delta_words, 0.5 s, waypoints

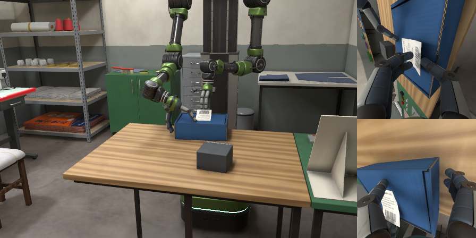R 8 477 1440, 42 90 -12, -87 43 23, 117, tips 0 -69 145, 12 66 146, -12 66 147. L 126 425 1550, -20 68 -71, 19 73 65, 14, tips 0 16 145, 12 -15 147, -12 -15 147. Base. Camera 1344, -1 30 96, 100 2 0

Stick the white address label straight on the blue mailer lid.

R left 1 down 7 tipaway 1 tipleft 2 close 15t500520504i500500500 L down 1 away 3 tipaway 0 open 1t500500500i500500500m500500500 B500500500
